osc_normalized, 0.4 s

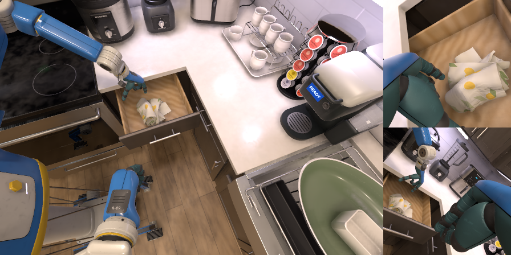R 442 -36 1169, 10 33 -94, 27 90 34, 0, tips 9 42 121, 21 45 124, 4 52 126. L 437 425 923, -33 -17 -93, -84 -40 37, 71, tips 15 12 123, 15 -106 124, 6 -43 75. Base. Camera 552 -143 1609, 13 42 -90, 96 -28 0

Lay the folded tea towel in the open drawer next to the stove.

[0.000, 0.000, 0.000, 0.000, 0.000, 0.000, 1.00, 0.000, 0.000, 0.000, 0.000, 0.000, 0.000, 0.000, 0.000, 0.000, 0.028, -0.005, -0.073, 0.032, -0.090, -0.076, -0.10, 0.000, -0.104, 0.021, 0.000, 0.106, 0.021, 0.000, 0.000, -0.006, 0.000, 0.000, 0.000]
